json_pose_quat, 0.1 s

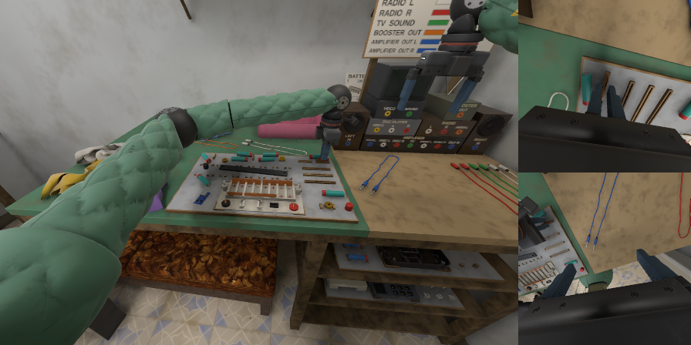R 728 -307 1087, 0 0 -100, 0 -100 0, 110. L 820 -95 864, 0 0 -100, -99 -13 0, 10. Base. Camera 150 15 1231, 80 17 -57, 21 -98 0
{"right": {"position": [0.728, -0.307, 1.087], "rotation": [0.000, 1.000, 0.000, -0.001], "gripper": 0.110}, "left": {"position": [0.820, -0.095, 0.864], "rotation": [0.002, -0.751, 0.661, 0.000], "gripper": 0.010}, "base": [0.000, 0.000, 0.000]}

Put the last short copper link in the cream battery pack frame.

{"right": {"position": [0.727, -0.307, 1.087]}, "left": {"position": [0.820, -0.095, 0.859]}}
